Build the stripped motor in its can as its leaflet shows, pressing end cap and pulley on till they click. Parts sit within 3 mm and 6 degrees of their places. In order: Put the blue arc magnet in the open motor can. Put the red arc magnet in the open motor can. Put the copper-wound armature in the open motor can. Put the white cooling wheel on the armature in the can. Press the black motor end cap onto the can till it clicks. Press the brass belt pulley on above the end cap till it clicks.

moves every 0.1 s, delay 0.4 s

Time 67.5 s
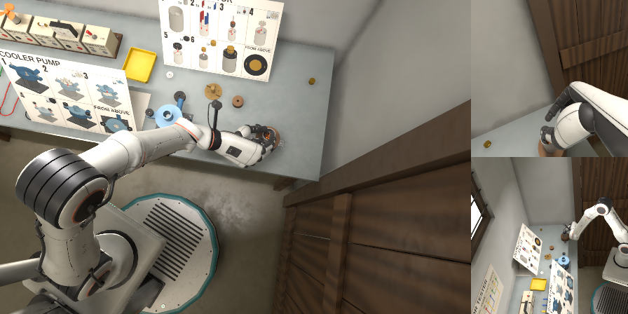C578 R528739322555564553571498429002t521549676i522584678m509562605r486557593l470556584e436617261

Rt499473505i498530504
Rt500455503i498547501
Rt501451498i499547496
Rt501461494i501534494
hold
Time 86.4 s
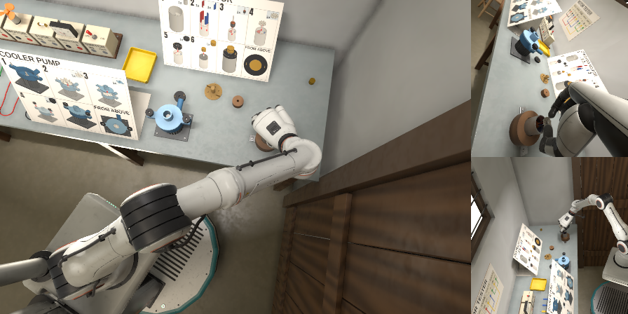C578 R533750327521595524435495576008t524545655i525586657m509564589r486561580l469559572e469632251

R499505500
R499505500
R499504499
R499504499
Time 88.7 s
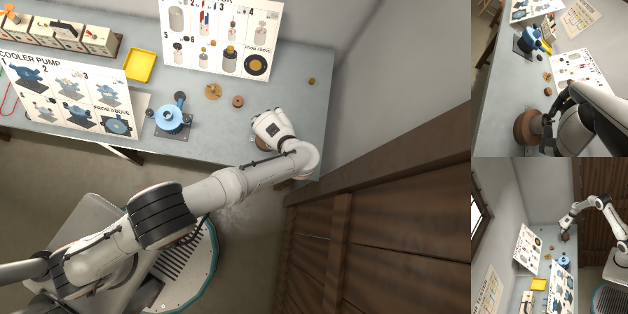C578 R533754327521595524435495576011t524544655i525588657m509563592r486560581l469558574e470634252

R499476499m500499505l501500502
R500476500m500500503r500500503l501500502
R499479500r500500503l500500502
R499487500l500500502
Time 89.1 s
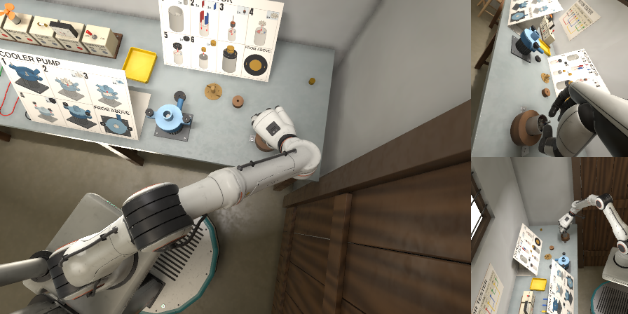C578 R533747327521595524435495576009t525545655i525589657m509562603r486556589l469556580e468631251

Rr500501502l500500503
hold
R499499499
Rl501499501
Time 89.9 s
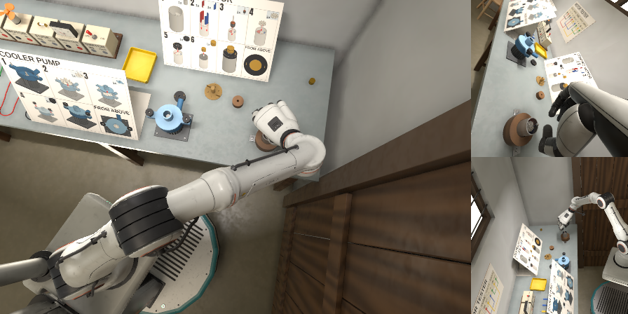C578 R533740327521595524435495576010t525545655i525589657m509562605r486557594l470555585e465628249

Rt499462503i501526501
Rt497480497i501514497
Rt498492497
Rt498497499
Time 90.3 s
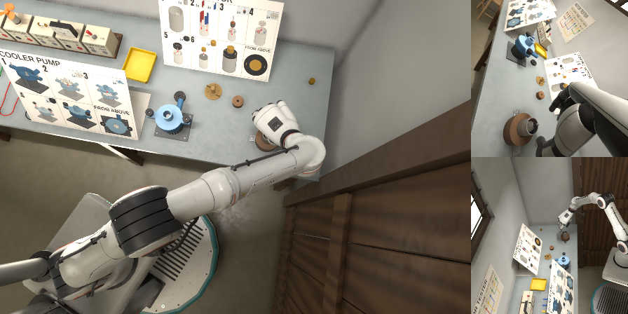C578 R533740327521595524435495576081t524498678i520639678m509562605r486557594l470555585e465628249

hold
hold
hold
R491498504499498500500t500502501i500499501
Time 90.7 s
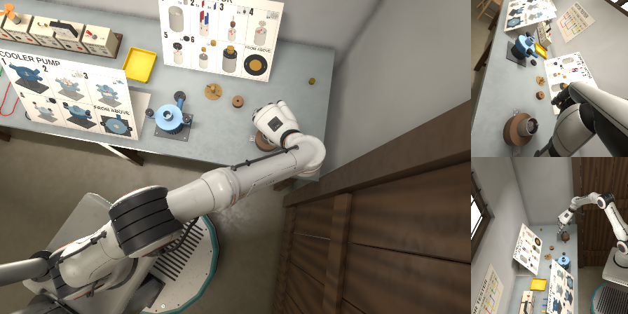C578 R533740327521595524435495576097t522485675i521644678m509562605r486557594l470555585e465628249

R482496510499495501500t500508501i500493500
R473495516498493502500t500511501i500489500
R468496518497491502500t500514501i500489500
R465499520497490502500t500512500i500488500
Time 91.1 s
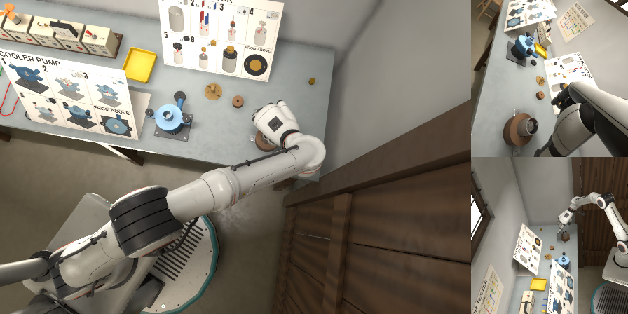C578 R531740328520595523433496574095t521486676i521643678m509562605r486557594l470555585e465628250

R464501521497490502500t500512500i500488500
R465503521497490503500t500511500i500488500
R465504520497490503500t500511500i500488500
R466506519497491502500t500511500i500488500
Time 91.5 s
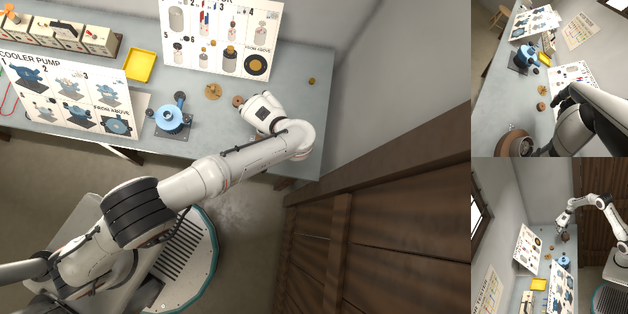C578 R516739337514597522424497565070t521503677i521626678m509562605r486557594l470555585e461627254

R465507520497491502500t500510500i500488500
R465508520497490502500t500510500i500495500
R465509520497490502500t500510500i500496500
R465509520497491502500t500501500i500496500l500500499
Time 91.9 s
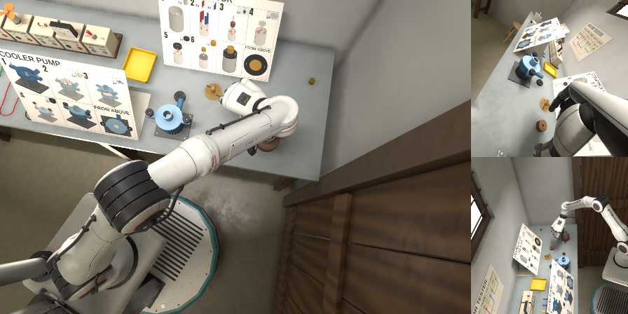C578 R503741344509598519416498555051t521515677i521612678m509562605r486557594l470555585e458628261

R465510520496491502500t500499500i500498500
R466510520497490501500t500500499
R466512520497490501500t500506499i500497499m500500499r500500499
R466512519497491501500t500503500i499500500m500500501r500500501
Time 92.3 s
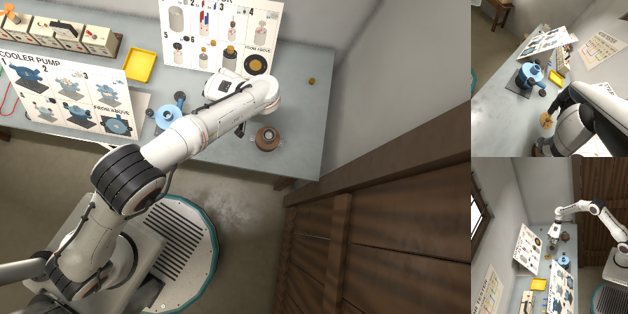C578 R487746353505599514409498542036t521526677i522605678m509562605r486557594l470555585e455632269

R467513519497491501500t500502500i500498500m500500501r499500500
R467514519497491501500t500504500i500495500m500500498r500501498l501501498
R467516519497491501500t500501500i500501500m500501500r500501500l500500501
R467516519497490501500m500500501r500500501
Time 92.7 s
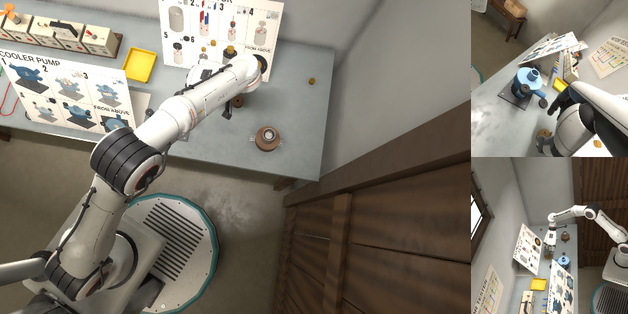C578 R472751362502600509404499528033t522528676i522603678m509562605r486557593l470555584e451638278

R469516518497491500500
R475514514497493500500
R481511510498495500500l501500500
R491505505500497500500
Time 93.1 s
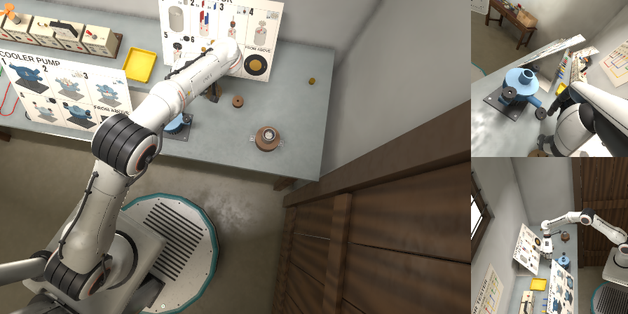C578 R456759371500600502401500512033t521529676i522604678m509562605r486557594l469555585e447647288

hold
hold
hold
hold
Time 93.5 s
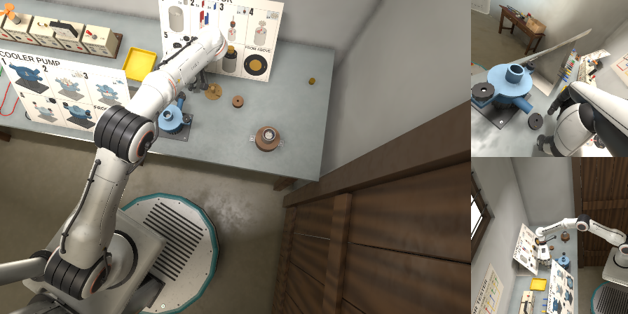C578 R449763375501600499400501505033t521529676i522605678m509562606r486557594l470555585e443654294

hold
hold
R501499498
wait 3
R500499498
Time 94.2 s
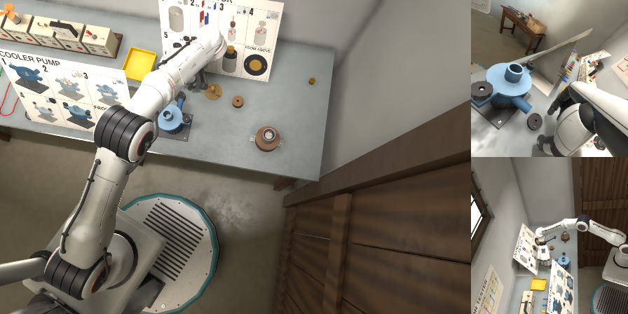C578 R449763375500600500400500505033t521529676i522605678m509562606r486557594l470555585e444653294

R500500496
R500501495
R499502495
R499502494
R499501494
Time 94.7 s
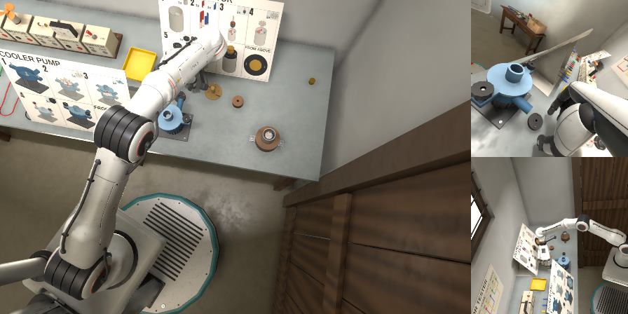C578 R449764374500600500400500505033t521529676i522605678m509562606r486557594l470555585e444653294

R499501495
R499502495500501501500
R499503495
R499503495500500500500
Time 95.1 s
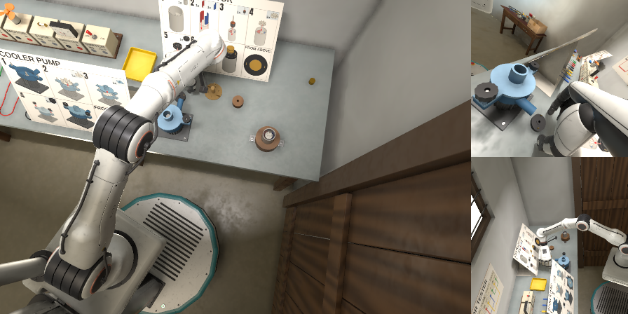C578 R449765372500600500400500505033t521529676i522605678m509562606r486557594l470555585e444652293

R499503495
R499503496
R500503496
R500503496
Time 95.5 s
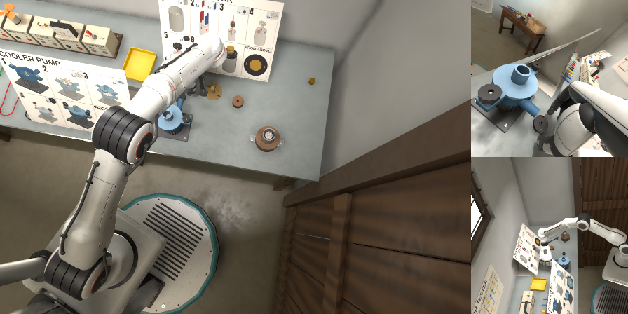C578 R448766370500600500400500506033t521529676i522605678m509562606r486557594l470555585e444651293

R500504497
R500504498
R500504498
R500504499
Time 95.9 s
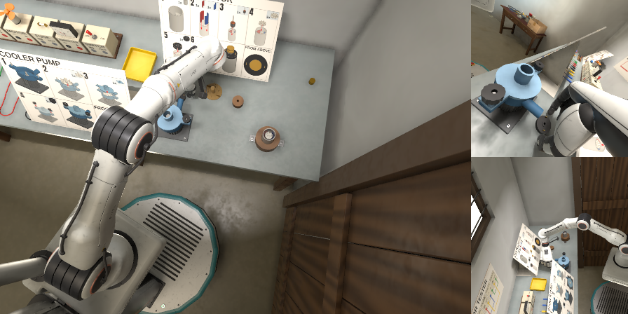C578 R448768369500600500400500506033t521529676i522605678m509562606r486557594l470555585e444651292

R500505499
R500504499
R500499499
Rt500499500
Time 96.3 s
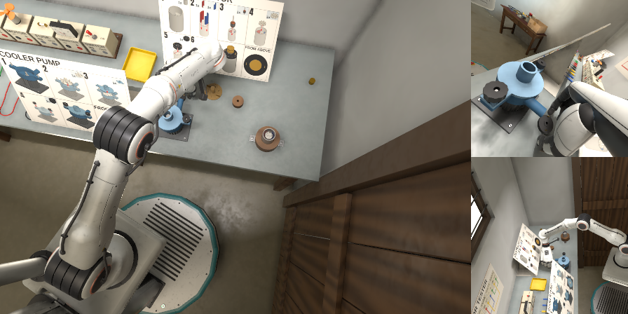C578 R448771369500600500400500506033t521529676i522605678m509562606r486557594l470555585e444652293

hold
hold
Ri499500500
hold
Ri499499500
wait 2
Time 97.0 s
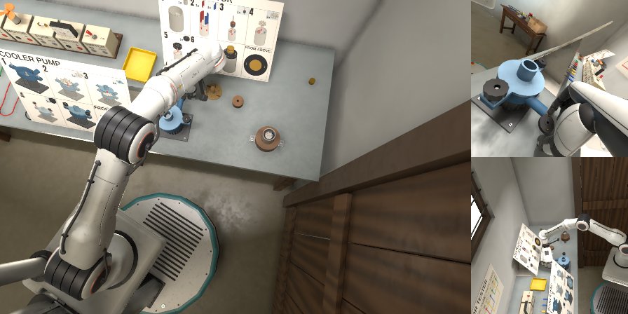C578 R448771369500600500400500506033t521528676i521604678m509562606r486557594l470555585e444652293

hold
Rt500503500i500496500
Rt500504500i500495500
Rt500504500i500495500
R501499499t500504500i500494500
Ri500494500
Rt500503500i500494500
Rt500503501i500494500
Rt500499500i500498499
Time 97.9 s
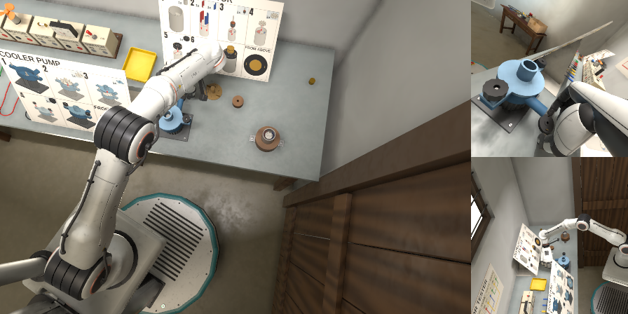C578 R448771369500600500400500506027t522533676i521600678m509562606r486557594l470555585e444652293

Rt500504499i501493498m500500499r500500499l500500499
Rt501511497i502488497m500499495r500500496l501500496
Rt501516497i502486497
Rm500500495r500500496l501501496
Rt501515497i501486497m500500495r500500496l501501496
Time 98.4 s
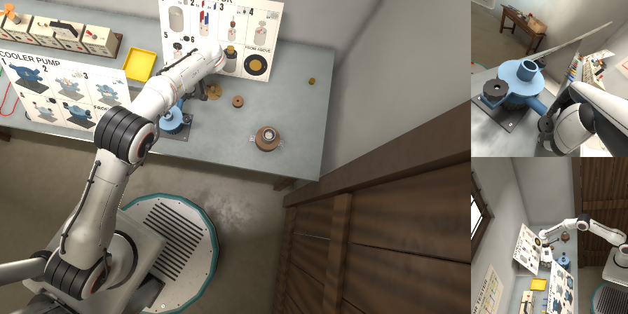C578 R449771369500600500400500506024t522534677i521596678m509562606r486557594l470555585e444652293

Rr500500496
Rm500500496r500501496l501501497
R500497499m500500496r500501496l500501497
R500490502
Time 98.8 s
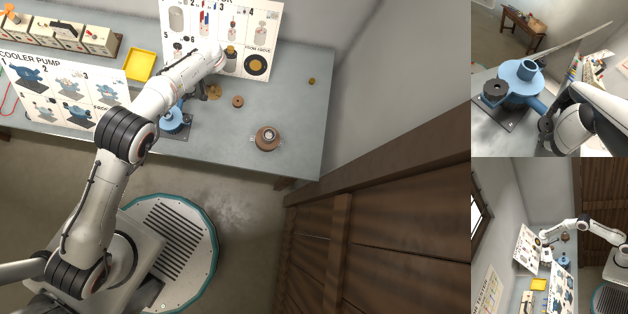C578 R449771369500600500400500506021t522535676i522595678m509561599r486557588l470556579e444652293

R502482505m500501496r500501496l500501497
R509476512500501500500
R518473514500502500500
R529471510500503500500m500502498r499502498l500501499
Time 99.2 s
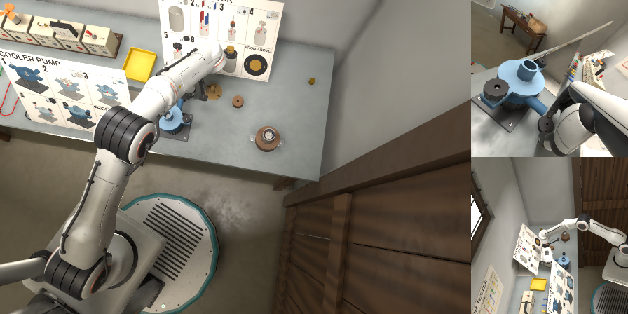C578 R449769369500600500400500506021t522535676i521595678m509561594r486558584l470557575e444652293

R538470503500503500500
R543470500500504501500
R543472498500504500500
R544474496500504500500
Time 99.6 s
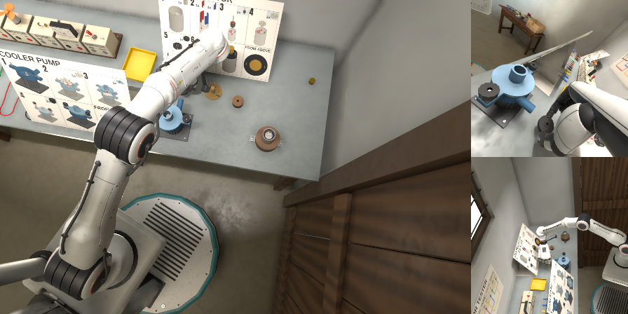C578 R456758375500600500400500508022t522535676i521595678m509563590r486559581l469558573e446653293

R545477493500505500500
R547481488499505500500
R547486484499504499500
R547491481500504499500
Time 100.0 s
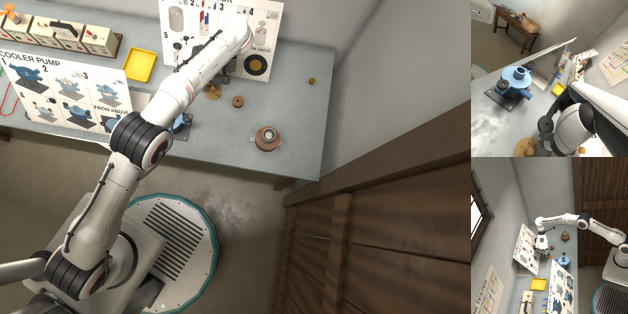C578 R474745375499600501401499514023t522535676i521595678m509564589r486560580l469559573e454658290

R546495477500504500500
R544498472500504500500
R541501469499504500500
R539500465499505499500
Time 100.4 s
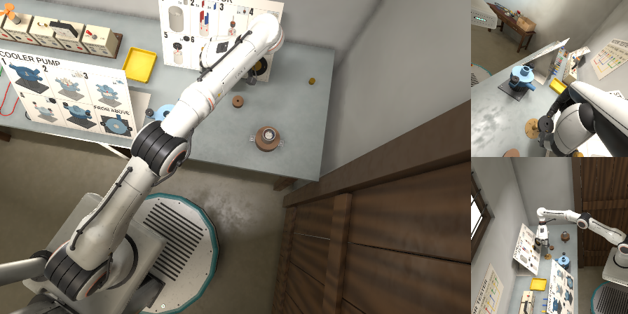C578 R492739370500600500402500520023t522535676i521595678m509564589r486560580l469559573e464667287

R535501462499504499500
R531498459500504500500
R529500458500504500500
R526499457500504499500
